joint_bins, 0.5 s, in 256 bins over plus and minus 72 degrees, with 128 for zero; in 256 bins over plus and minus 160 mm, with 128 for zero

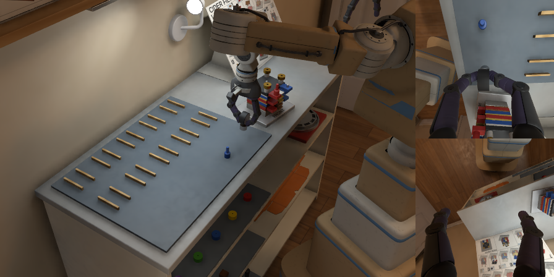R joints 132 10 -116 95 -69 38 84, 387 -133 267, 0 0 -100, 0 100 0, 126, tips 0 -74 146, 0 74 147. L joints 110 59 -122 119 -71 0 -8, 322 377 86, 1 -1 -100, 91 41 1, 10, tips 0 13 145, 0 -14 146. Torso joints 503. Base. Camera -539 1041 871, 67 -42 -62, -53 -85 0

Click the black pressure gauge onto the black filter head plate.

128 128 128 128 128 128 128 255 128 128 128 128 128 128 145 99 133 120 125 153 139 0 128 128 128 128 128 128 128 128 128 128
